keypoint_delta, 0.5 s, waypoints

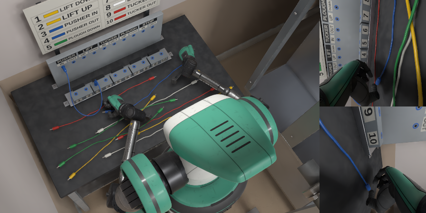R 258 1473 914, 56 74 37, -55 0 83, 9, tips 18 30 106, 18 64 108, 6 43 74, -10 41 66, -22 39 59. L -145 1471 619, -66 74 -11, 17 0 -99, 10, tips 17 -29 107, 18 -65 108, 6 -43 74, -10 -40 66, -22 -39 59. Base. Camera 1492, 6 91 40, 100 -7 0

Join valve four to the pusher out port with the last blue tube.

R503520496498499506490499512t499499501i500500500m500501500r500500500l500500500 L499520499502500497500500506t500500500i500500500m499500500r500501500l501500499 B500500500
